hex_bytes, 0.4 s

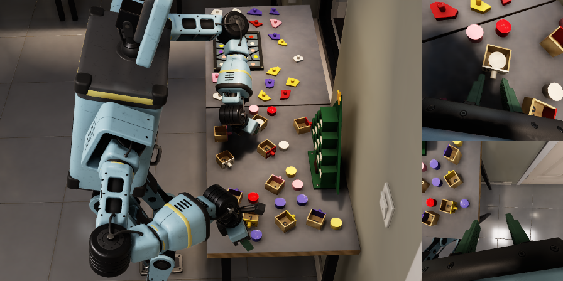R 58 1440 942, 34 94 9, 26 0 -97, 50. L 101 1608 1524, 34 82 46, 80 0 -60, 30. Base. Camera 1639, -2 74 67, 100 3 0

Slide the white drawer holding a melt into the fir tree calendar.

8008008008008008008B48007F98A3800800800B97800800800
